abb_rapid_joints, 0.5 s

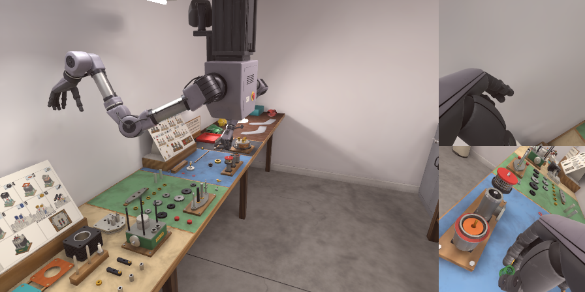R joints -45 75 97 114 -48 -105, 191 -496 916, -2 -5 -100, 12 99 -5, 11, tips 15 32 125, 21 59 125, 5 58 125, -12 41 61, -27 39 55. L joints 56 27 95 27 -114 3, 593 424 1370, 0 0 -100, -100 0 0, 96, tips 15 12 123, 26 -105 124, 5 -106 125, -16 -106 122, -40 -102 103. Torso joints 789. Base. Camera -426 1251 1618, 35 -87 -35, -93 -37 0
T_ROB_R: MoveAbsJ [-44.6,74.6,97.5,114.5,-48.3,-105.2], vmax, fine, tool0;
T_ROB_R: g_MoveTo 11.4;
T_ROB_R: Set_thumb [15.5,32.0,124.6];
T_ROB_R: Set_index [21.5,58.7,125.2];
T_ROB_R: Set_middle [5.0,58.2,125.3];
T_ROB_R: Set_ring [-11.5,41.3,60.9];
T_ROB_R: Set_little [-27.3,38.5,55.1];
T_ROB_L: MoveAbsJ [56.3,26.5,95.4,27.5,-114.2,2.7], vmax, fine, tool0;
T_ROB_L: g_MoveTo 96.0;
T_ROB_L: Set_thumb [15.0,12.0,123.1];
T_ROB_L: Set_index [25.9,-105.4,124.4];
T_ROB_L: Set_middle [5.0,-106.2,125.3];
T_ROB_L: Set_ring [-16.1,-106.3,121.7];
T_ROB_L: Set_little [-39.7,-102.0,103.2];
Set_torso [788.6];
Set_base [0.0,0.0,0.0];

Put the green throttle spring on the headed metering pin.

T_ROB_R: MoveAbsJ [-45.2,64.3,124.5,81.7,-76.4,-111.8], vmax, fine, tool0;
T_ROB_R: g_MoveTo 0.0;
T_ROB_R: Set_thumb [15.0,36.2,123.7];
T_ROB_R: Set_index [21.4,57.6,124.7];
T_ROB_R: Set_middle [5.0,56.0,124.5];
T_ROB_R: Set_ring [-11.4,40.8,61.2];
T_ROB_R: Set_little [-27.1,38.1,55.4];
T_ROB_L: MoveAbsJ [56.4,26.5,95.4,27.5,-114.1,2.7], vmax, fine, tool0;
Set_base [-0.1,0.0,0.0];
